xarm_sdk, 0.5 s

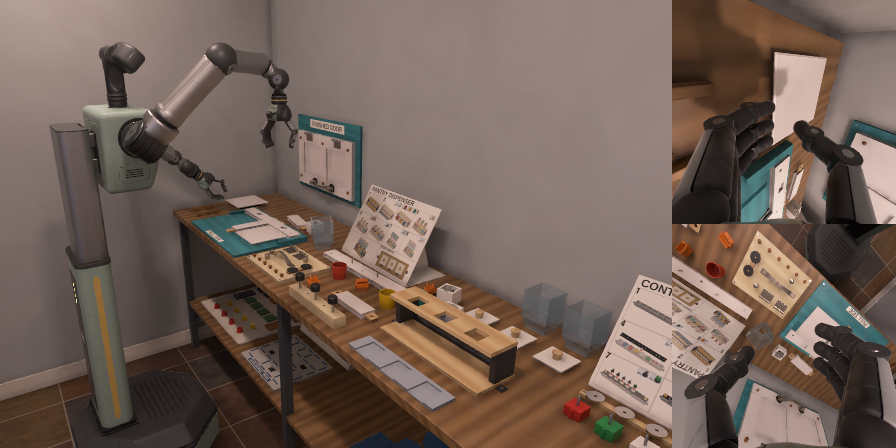R 577 -181 1281, -1 0 -100, -65 76 1, 69, tips 0 -44 145, 23 43 146, 0 42 147, -23 43 147. L 634 582 909, 74 -2 -68, 68 -2 74, 22, tips 0 20 145, 23 -19 147, 0 -19 147, -23 -19 146. Base. Camera -353 -1907 1619, 54 78 -32, 82 -57 0
right.set_servo_cartesian([576.7, -181.2, 1281.5, 179.4, -0.2, -139.7])
right.set_gripper_position(464)
right.move_thumb(0.0, -44.2, 145.1)
right.move_index(23.0, 43.0, 146.4)
right.move_middle(0.0, 42.4, 146.7)
right.move_ring(-23.0, 42.6, 146.8)
left.set_servo_cartesian([633.7, 581.9, 909.1, 132.6, 0.1, 88.4])
left.set_gripper_position(148)
left.move_thumb(0.0, 20.4, 145.0)
left.move_index(23.0, -19.0, 146.9)
left.move_middle(0.0, -19.2, 146.5)
left.move_ring(-23.0, -19.3, 146.4)
base.move(0.0, 0.0, 0.0)

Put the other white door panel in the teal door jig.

right.set_servo_cartesian([576.5, -181.3, 1281.6, 179.4, -0.2, -139.7])
right.set_gripper_position(459)
right.move_thumb(0.0, -44.5, 145.2)
right.move_index(23.0, 42.9, 146.4)
right.move_middle(0.0, 42.1, 146.7)
right.move_ring(-23.0, 42.3, 146.8)
left.set_servo_cartesian([649.3, 576.2, 885.5, 132.6, 0.2, 88.7])
left.move_thumb(0.0, 20.8, 145.1)
left.move_index(23.0, -19.6, 146.1)
left.move_middle(0.0, -19.2, 146.6)
left.move_ring(-23.0, -19.6, 146.5)
base.move(0.0, 0.1, 0.0)
